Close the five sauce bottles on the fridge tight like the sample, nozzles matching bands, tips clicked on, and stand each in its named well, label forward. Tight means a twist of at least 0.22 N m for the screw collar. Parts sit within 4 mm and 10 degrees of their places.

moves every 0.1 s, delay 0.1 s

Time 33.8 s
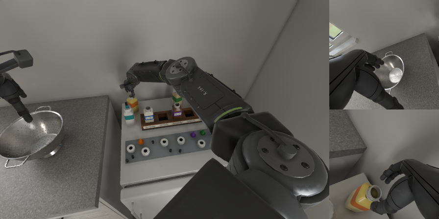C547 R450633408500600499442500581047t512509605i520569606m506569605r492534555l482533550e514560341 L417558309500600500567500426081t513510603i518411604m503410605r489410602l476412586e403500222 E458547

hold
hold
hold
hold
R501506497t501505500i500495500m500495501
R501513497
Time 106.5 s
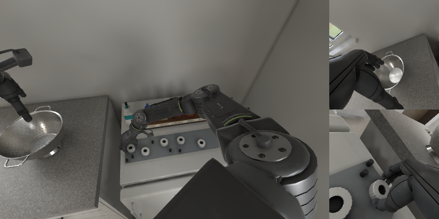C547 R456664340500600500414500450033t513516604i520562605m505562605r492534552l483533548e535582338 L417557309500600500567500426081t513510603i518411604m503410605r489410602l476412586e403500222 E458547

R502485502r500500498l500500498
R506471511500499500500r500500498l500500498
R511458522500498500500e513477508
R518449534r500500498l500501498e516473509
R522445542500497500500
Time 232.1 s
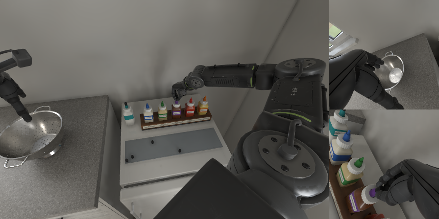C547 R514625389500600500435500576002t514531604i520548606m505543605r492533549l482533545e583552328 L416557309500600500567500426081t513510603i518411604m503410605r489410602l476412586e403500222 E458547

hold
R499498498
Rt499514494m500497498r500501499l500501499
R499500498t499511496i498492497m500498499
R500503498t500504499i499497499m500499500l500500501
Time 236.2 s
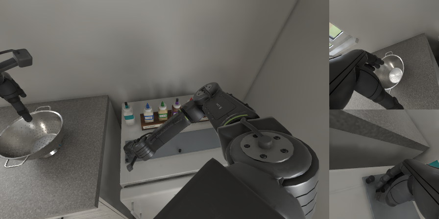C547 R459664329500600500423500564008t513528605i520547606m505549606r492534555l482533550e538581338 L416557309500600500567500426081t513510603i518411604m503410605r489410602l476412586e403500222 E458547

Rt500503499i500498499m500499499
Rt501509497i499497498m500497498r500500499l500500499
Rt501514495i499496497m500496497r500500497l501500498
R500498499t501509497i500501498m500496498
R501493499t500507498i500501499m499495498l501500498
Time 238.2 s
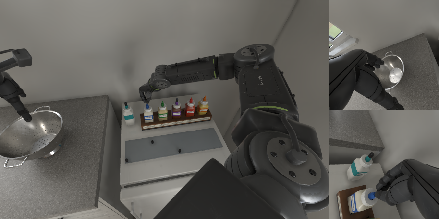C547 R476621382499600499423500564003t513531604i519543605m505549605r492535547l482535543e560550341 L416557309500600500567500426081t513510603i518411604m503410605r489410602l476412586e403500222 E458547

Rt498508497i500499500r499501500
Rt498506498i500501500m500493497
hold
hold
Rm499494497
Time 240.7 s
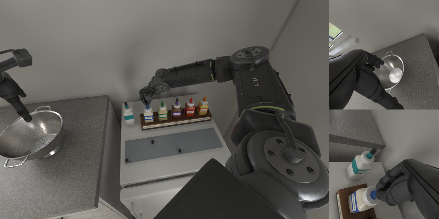C547 R476626381500600500422500563004t513530604i520544605m504550605r491536547l482535543e558552341 L416557309500600500567500426081t513510603i518411604m503410605r489410602l476412586e403500222 E458547

Rt500498500i500503500m500502500
R500497499500501500500t500498500i500503500m500502500
R500495499t500495500i500508500m500506500r500499501l500500501
R502490499t500489500i500514500m500510500r500499504l500499503
R505486498t500490500i500513500m501509500r500499503
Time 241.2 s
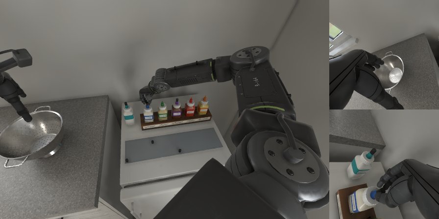C547 R476625382500600499423500564019t513524604i520553605m504557605r491535549l482534544e559552341 L416557309500600500567500426081t513510603i518411604m503410605r489410602l476412586e403500222 E458547

R511487493t500493500m501505500r500499505l501499504
R515492487r500499504l501499503
R513500488r500499504l501499503
R508504492i500501500r500500502
R503509497l500500501
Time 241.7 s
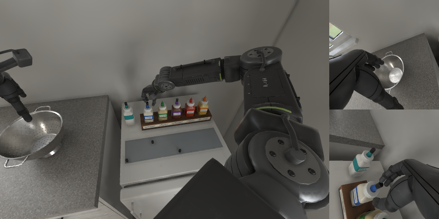C547 R480623379499600500423500564032t513517604i520562605m505562605r491534555l482533549e564551339 L416557309500600500567500426081t513510603i518411604m503410605r489410602l476412586e403500222 E458547

R501511499l500500501
R500510498500500499500
R501510497
R501509499
R502509502i501502501
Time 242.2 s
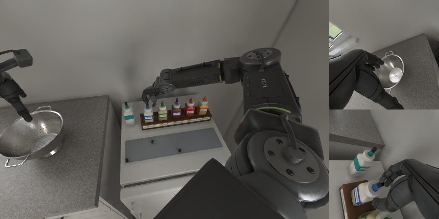C547 R480624379499600501423498564032t513517604i519561604m505561604r491534555l482533550e564552340 L416557310500600500567500426081t513510603i518411604m503410605r489410602l476412586e403500223 E458547

R503509503m501502502
R504507502
R503502500i501503502m500503502
R502496498m500504502
R501496498i500503502
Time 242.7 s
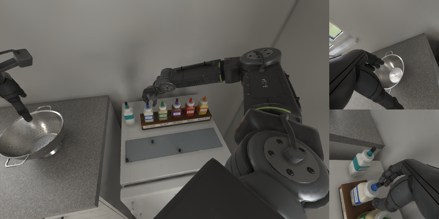C547 R481623380499600501423499564032t513517604i520561605m506562605r491534555l482533550e564552340 L416557310500600500567500426081t513510603i518411604m503410605r489410602l476412586e403500223 E458547

R500496498i500503501m499502501
Ri500501500
Ri500500499m500499499
Ri500498499
Rm500499499
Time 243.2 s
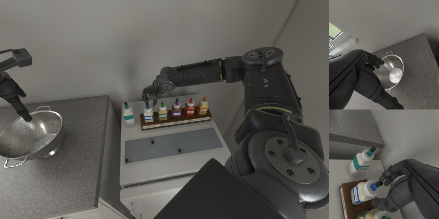C547 R481622379500600500423500564034t513517604i520563606m505563606r491534555l482533550e565551339 L416557309500600500567500426081t513510603i518411604m503410605r489410602l476412586e403500222 E458547

Rm500499500
R495500502t500504501i499493500m500495500
R487500508m500495500e483497507
R484504511t500504500i500493500m500495500
R487511508t500506500i500493500m500495500
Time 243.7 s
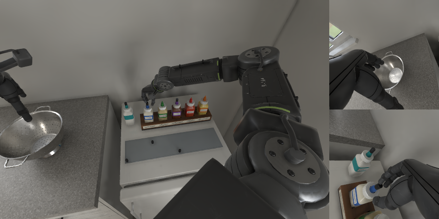C547 R477623381500600500423500564024t513520605i520556606m505558605r491534555l482533550e560551341 L416557309500600500567500426081t513510603i518411604m503410605r489410602l476412586e403500222 E458547

R494514503t500506500i500493500m500495500
Rt500505500i500493500m500494500
Rt500506500i500493500m500495500
Rt500506500i500493500m500494500
Rt500504500i500497499m500494500
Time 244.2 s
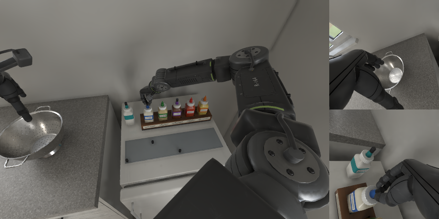C547 R476626382500600500423500564008t513528605i521547607m505549606r491534555l482533550e558552341 L417557309500600500567500426081t513510603i518411604m503410605r489410602l476412586e403499222 E458547

Rt500500499m500494499
Rt501509497i499494498m500497498
Rt502517494i498493497m499496497r500500498l500500498
Rt502522492i498492497m499494496l501500498
Rr500500498l501500498
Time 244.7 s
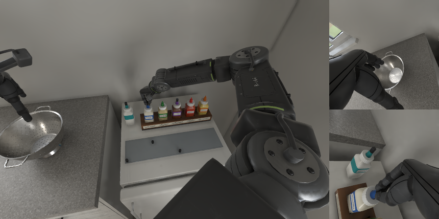C547 R476626382500600500423500564003t512529605i520541605m505548605r491534554l482533549e558552341 L416557309500600500567500426081t513510603i518411604m503410605r489410602l476412586e403500222 E458547

R501497498m500491496r500500498l501500498
R500494498t503517494i499498499m500489495r500500498
R500492498i500501500m500487494r500500498l500500498
Ri501504502m499488494r500500498l500500498
hold
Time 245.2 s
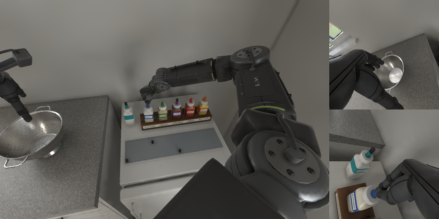C547 R476625382500600500423500564000t512533604i518535603m506551606r492534551l482533546e559551341 L416557309500600500567500426081t513510603i518411604m503410605r489410602l476412586e403499221 E458547

Rt502515494i502505502r500500498l500501498
hold
R500497499t500513495i501502501m501486493r500501498
Ri500501500m501485492l500501499
Rm500486493
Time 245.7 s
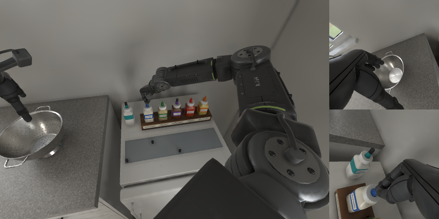C547 R476625382500600500423500564000t513535604i519537604m506553607r492534548l482534544e559551341 L416557309500600500567500426081t513510603i518411604m503410605r489410602l476412586e403499221 E458547

Ri501503501m498485493r500501499
R500501498t500507498i501502501m499492497
R500504497t500499500i500500501m501500500r500499500
R500506498i500501500m501501500r500499501
R500503498500499500500t500498499i500502500m501501499
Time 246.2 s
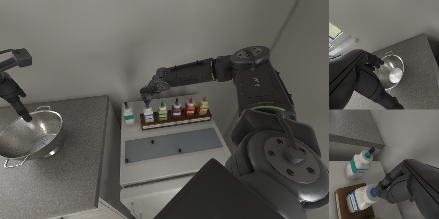C547 R476626382500600500423500564000t513533604i519536603m506555607r492534548l482534543e558552341 L416557309500600500567500426081t513510603i518411604m503410605r489410602l476412586e403499222 E458547

R500496498t500498500i501506502m501501500
R500487498t500498500i501505501m501502500
R499480497t501492501i503516502m500507499r500500502l500500502
R499479495t501489501i502519502m499508498l500499503
R495488486i501517501m499504499r500500504l501498503
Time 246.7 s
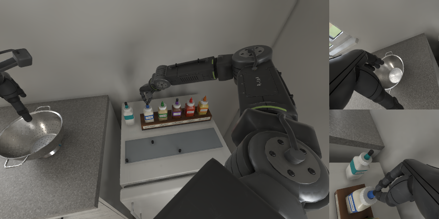C547 R476621382500600500422500563017t513525605i520548605m506561606r492534550l482534545e560550341 L416557309500600500567500426081t513510603i518411604m503410605r489410602l476412586e403500222 E458547

R490503472t500495500i500510500m499498500l500499504
R483520456r500500503l500500503e490507503
R478534444m500497500e482513505
R474542436i500501500r500500502l500500501
R473546432500500500500
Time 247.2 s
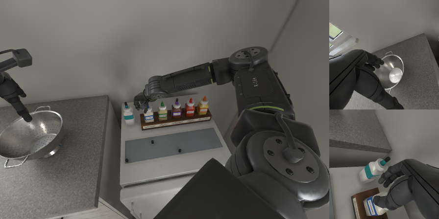C547 R469630365500600500422500563026t513520605i520558605m506559606r492534554l482533549e555554342 L416557309500600500567500426081t513510603i518411604m503410605r489410602l476412586e403500222 E458547

R473547431l501500501
R473547431r500500501
R474547433e458541497
R475545435e456541493
R479539443e461536491
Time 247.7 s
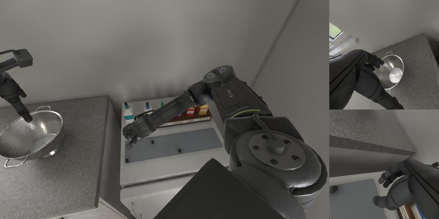C547 R458650336500600500423500563026t513520605i520558605m506559606r492534555l483533550e540571342 L416557309500600500567500426081t513510603i518411604m503410605r489410602l476412586e403500222 E458547

R484529456
R490518472
hold
hold
hold
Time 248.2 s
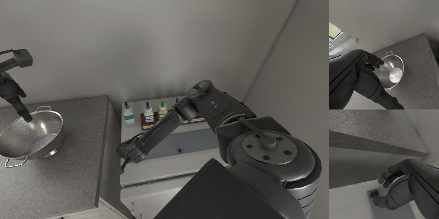C547 R453659324500600500423500563026t513520605i520558605m506559606r492534555l483533550e532579339 L417557309500600500567500426081t513510603i518411604m503410605r489410602l476412586e403500222 E458547

hold
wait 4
R501499500
hold
hold
hold
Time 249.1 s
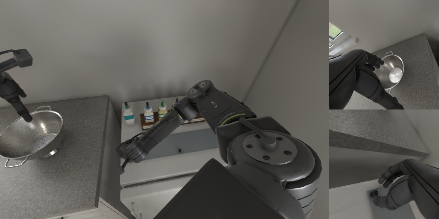C547 R454659324500600500422500563026t513520605i520558605m506559606r492534555l483533550e532579339 L416557309500600500567500426081t513510603i518411604m503410605r489410602l476412586e403500222 E458547

R500507498t500503500i500497500m500496500
R500513498t500505500i500494500m500494500
R500516498t500505500m500494500
R501513499t500505500i500494500m500494500
R501508499t500505500i500494500m500494500
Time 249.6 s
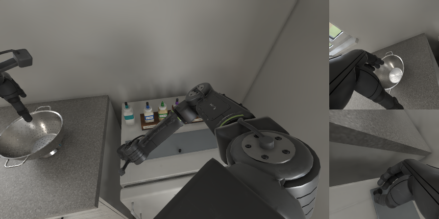C547 R453663324500600500422500563014t513526605i520552606m506552606r492534555l483533550e531581338 L416557309500600500567500426081t513510603i518411604m503410605r489410602l476412586e403500222 E458547

Rt500505500i500494500m500494500
Rt500505500i500494500m500493499
Rt499500500i499494500m500499499
Rt500505498i499498499m499496498
Rt501510496i499497498m499494497r500500498l500500499
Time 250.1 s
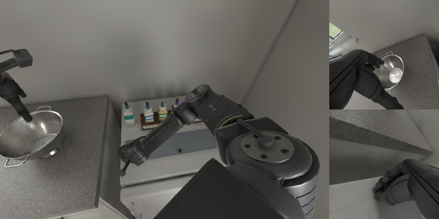C547 R454664324500600500422500563007t513527605i520546607m506548606r492534555l483533550e531582338 L416557309500600500567500426081t513510603i518411604m503410605r489410602l476412586e403500222 E458547

Rt501513496i499496497m499493497l500500498
R500498499t501511497i500499498m500495498r500500497
R500494500t500510497i499499498l500500498
R502489502t500509497m500494497r500500498l500500498
R509479511t499508498r500500498e511483508
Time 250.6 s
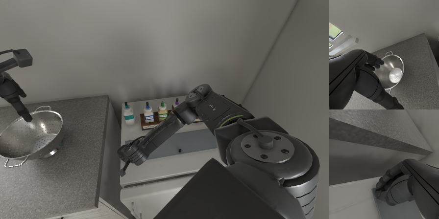C547 R454663325500600500422500563004t514530604i520546605m505548606r492534552l482533547e532581338 L416557309500600500567500426081t513510603i518411604m503410605r489410602l476412586e403500222 E458547

R517470523500501500500r500500498l500500498e523473511
R527462539e537464512
R535459550t500509497i499497499m499493497r500500498l500501498e547460509
R541458557t500511496i499496498m499492496r500500498e553459504
R543457559t500512495r500501498l500501498e553461498
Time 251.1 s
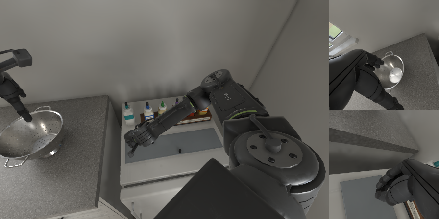C547 R465648341500600500423500564004t513530604i519545605m505548606r492534549l482534544e547567342 L417557309500600500567500426081t513510603i518411604m503410605r489410602l476412586e403499222 E458547

R543457560t499511496e548462494
R542457560l500501499
R541458560m500491496r499501499
R541458560
R540462558
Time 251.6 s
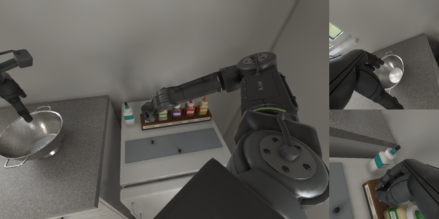C547 R483630368500600500423500564004t513530604i519545605m505548606r491535547l482535543e567553338 L416558309500600500567500426081t513510603i518411604m503410605r489410602l476412586e403500222 E458547

R538468555
R531479544
R522488530
R512495515
hold
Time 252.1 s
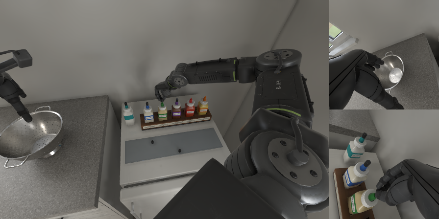C547 R495621386500600499423500564004t513530604i519545605m505548606r491535547l482535543e573550335 L416557309500600500567500426081t513510603i518411604m503410605r489410602l476412586e403500222 E458547

Rt497507498i500498500m500493497r500501500
hold
hold
hold
hold
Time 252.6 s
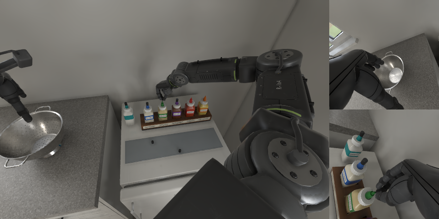C547 R495621386500600500423500564005t512529604i520545605m505548606r491536547l482535543e573550335 L416557309500600500567500426081t513510603i518411604m503410605r489410602l476412586e403500222 E458547

R499499498
hold
hold
hold
R499502497
R498504496
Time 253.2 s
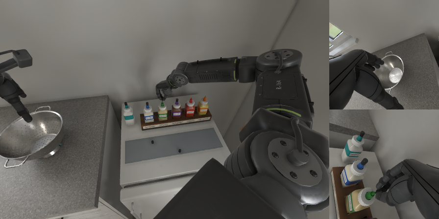C547 R495622386500600500423500564005t512529604i520545605m505548606r491536547l482535543e573550335 L416557309500600500567500426081t513510603i518411604m503410605r489410602l476412586e403500222 E458547

R498506497
R499507498
R500508498t500508497i500500499m500492496
R500508498
R500506498
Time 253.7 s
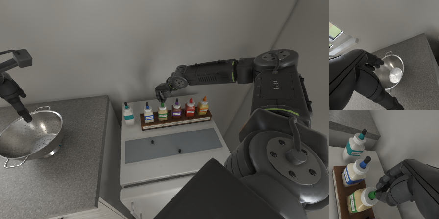C547 R495625385500600500423500564005t512529604i520545604m505548606r491536547l482535543e572551335 L416557309500600500567500426081t513510603i518411604m503410605r489410602l476412586e403500222 E458547

hold
hold
hold
R500499498500499500500t500507498m500494497
R500499498500498500500t500502499m500498499
R500499499500499500500t500499500i500501500m500501500
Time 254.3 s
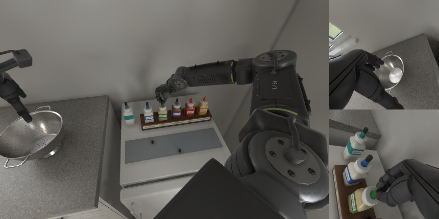C547 R495626385500600500422500563005t512529604i520545604m506549606r491536547l482535543e572551336 L416557309500600500567500426081t513510603i518411604m503410605r489410602l476412586e403500222 E458547

R500499499500501500500t500499500i500502500m500501500
R500498498t500498500i500503500m500502500
R500496498t500498500i500503500m500502500
R502490498t500494500i500506500m500507499r500499501l500499501
R504485497t500489500i500512501m500511499r500500503l500500502
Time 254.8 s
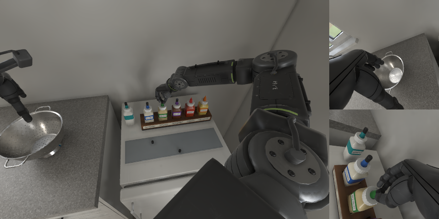C547 R495626385500600499423500564011t512526604i520549604m505552606r491536547l482535543e572551336 L416557309500600500567500426081t513510603i518411604m503410605r489410602l476412586e403500222 E458547

R510487492t500491500i500512501r500499505l500499504
R515493487r500499503l500499502
R513500488r500500502l501498504
R508504492r500500502
R503508497t501500500l501499503
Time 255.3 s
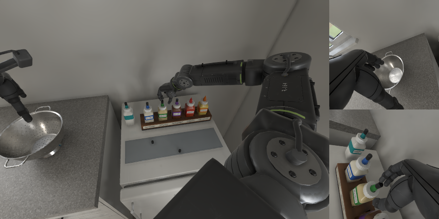C547 R499623382500600500423500564033t512516604i520562605m506562605r491535553l482533548e577551332 L416557309500600500567500426081t513510603i518411604m503410605r489410602l476412586e403500222 E458547

R501511499r500500502
R500510498i500501500
R501510497500500499500m500502501r500499501
R501509499i500502501
R502508501i500503501r500499501
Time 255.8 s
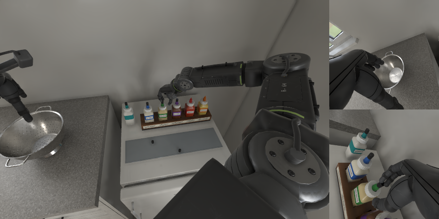C547 R499624383499600501423498564031t513517604i520560604m505561604r492534555l482532550e577552333 L416558310500600500567500426081t513510603i518411604m503410605r489410602l476412586e403500223 E458547

R503508502m500503502
R504507502
R503502500i500504501m500504502
R501496499i500504502
R501495498m500504502
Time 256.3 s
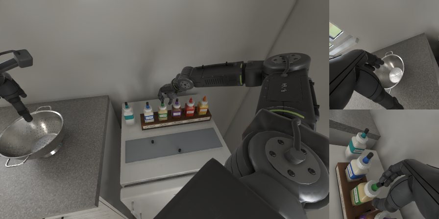C547 R500623384499600501423499563032t513517604i520561605m505562605r492534555l482532550e577552333 L416558310500600500567500426081t513510603i518411604m503410605r489410602l476412586e403500223 E458547

R500496498
Ri500499500m500499500
Ri500498499m500498499
Ri500498499m500498499
hold
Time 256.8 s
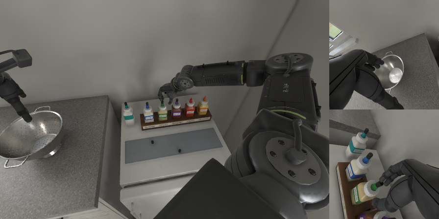C547 R500622382500600500423500564034t513517604i520562606m505563606r492534555l482532550e578551332 L416557309500600500567500426081t513510603i518411604m503410605r489410602l476412586e403500222 E458547

hold
R500500500
hold
hold
hold
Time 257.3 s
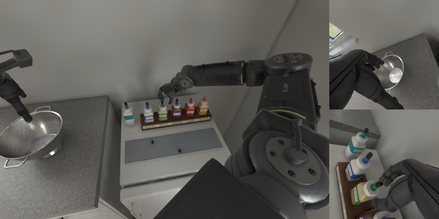C547 R500623382500600500423500564033t513517604i520562605m505563606r492534555l482532550e578551332 L416557309500600500567500426081t513510603i518411604m503410605r489410602l476412586e403500222 E458547

R491499505t500502501i500497500m500497500e489497508
R484501510t500504501i500495500m500494500e480497513
R484507511t500504500i500495500e478497514
R491514506t500506500i500495500m500494500
R497512501t500506500i500495500m500494500
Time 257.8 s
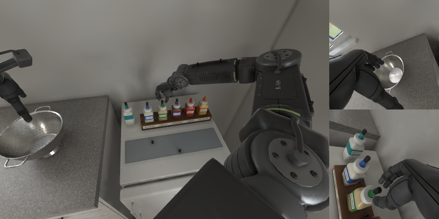C547 R495625386500600500423500564023t513521605i520557605m505556606r492534555l482532550e572550335 L416557309500600500567500426081t513510603i518411604m503410605r489410602l476412586e403500222 E458547

Ri500494500m500494500
Rt500505500i500494500m500494500
Rt500506500i500494500m500494500
Rt500506500i500494500m500494500
Ri500494499m500499499
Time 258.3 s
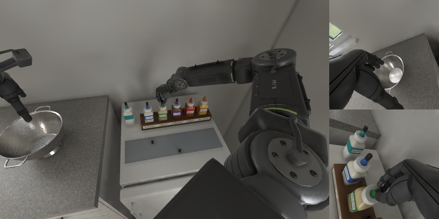C547 R495626386500600500423500564007t513528605i520548606m505548606r492534555l482532550e571551336 L416557309500600500567500426081t513510603i518411604m503410605r489410602l476412586e403500222 E458547

Rt500505498i500497499m500497498
Rt501512496i499496498m500494497r500500499l500501499
R500498498t501515495i498495498m499493497r500500497l500500498
Rt501513495l501500498
R500495498r500500498l501500498
R500492498t500512496i499493497r500500498l501500498
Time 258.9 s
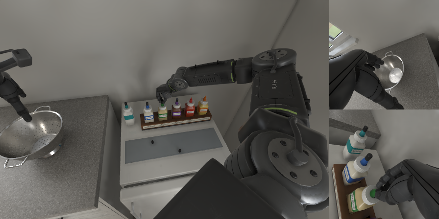C547 R495626386500600500423500564004t513530604i520548606m505547605r492534553l483533548e571551336 L416557309500600500567500426081t513510603i518411604m503410605r489410602l476412586e403500222 E458547

Rr500500498l500500498
Rt501514495i499492497m500493497r500500498l500500498
R500497498t502516494i498492497m500492496r500500498l500500498
R500497499t502517494r500500498
Rr500501498l500501499
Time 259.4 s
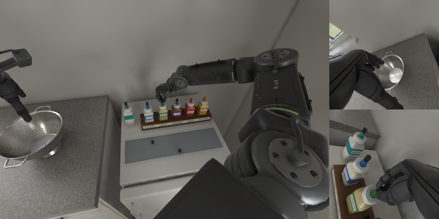C547 R495625386500600500423500564004t512530604i520547605m504547605r492533550l482533545e572550335 L416557309500600500567500426081t513510603i518411604m503410605r489410602l476412586e403500222 E458547

Rl500501499
hold
R500501497t501509497i499495498m500495498
R500505497t500501500i500499500m500499500
R500506498t500499500i500501500m500501500r500499500l500499501
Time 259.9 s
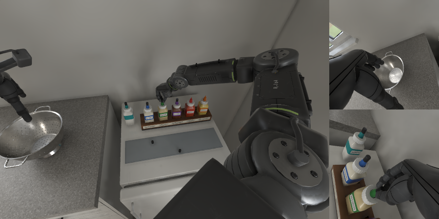C547 R495626386500600500423500564005t512530605i520547606m504547606r492534548l482534544e572551335 L416557309500600500567500426081t513510603i518411604m503410605r489410602l476412586e403500222 E458547

R500504499500499500500t500499500i500502500m500502500
R500496498t500499500i500502500m500502500
R500487498t500498500i500503500m500503500
R499479497t500493500i500508500m500508500r500500503l501500501
R499478496t500490499i500509500m500509500l501499502
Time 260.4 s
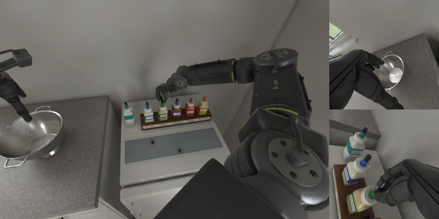C547 R495624386500600500422500563012t512526605i520551606m504550606r492533549l482533545e572551336 L416557309500600500567500426081t513510603i518411604m503410605r489410602l476412586e403500222 E458547

R497485490t500494500r500499503l500501503
R493498479t500498500r500501503l500500503
R488516467m501501500r500501503
R484535456r500501503
R482551449l500500501
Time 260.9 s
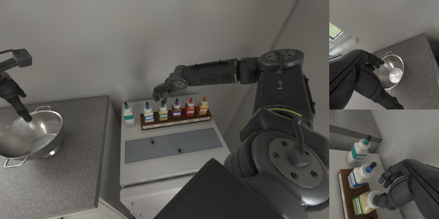C547 R492623379500600500422500563026t512520605i520559606m505559606r492534554l482532548e574550334 L416557309500600500567500426081t513510603i518411604m503410605r489410602l476412586e403500222 E458547

R482560446l500500501
R482564446
R482563447500501501500l500500501e471533509
R484556453
R487542464
